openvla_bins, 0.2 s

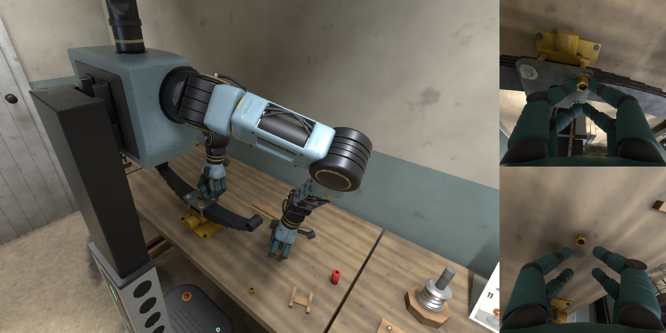R 88 282 859, -27 80 53, -14 51 -85, 28, tips 18 -22 131, 19 22 130, -19 22 131, -19 -22 131. L -144 108 942, -15 93 33, 86 28 -43, 10, tips 19 13 130, 19 -13 131, -19 -5 127, -19 4 127. Base. Camera 740, 2 -85 -52

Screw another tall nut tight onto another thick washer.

128 128 128 128 128 128 63 128 128 128 128 128 128 128 128 128 128 128 128 126 127 129 127 150 143 0 128 128 128 128 128 128 128 128 128 128 128 128 128 128 128
